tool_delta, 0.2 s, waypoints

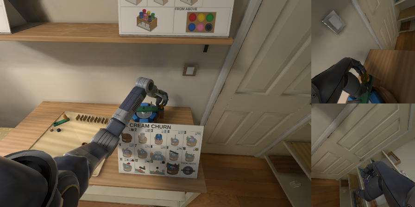R 471 318 115, 39 91 16, 52 -36 77, 41, tips 15 19 125, 21 75 126, 4 74 125, -12 74 122, -27 77 110. L 35 548 550, -1 100 -1, -68 -1 -73, 30, tips 15 -23 124, 23 -69 125, 6 -68 125, -10 -40 58, -22 -39 53. Base. Camera 1596, 0 69 72, 100 0 0

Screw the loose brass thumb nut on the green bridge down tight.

R500500501500500500501t500499500i500500500m499501500r500500500l500500500 L501499500500500398502t500500500i500500500m500498500r500499505l501501504 B500500500
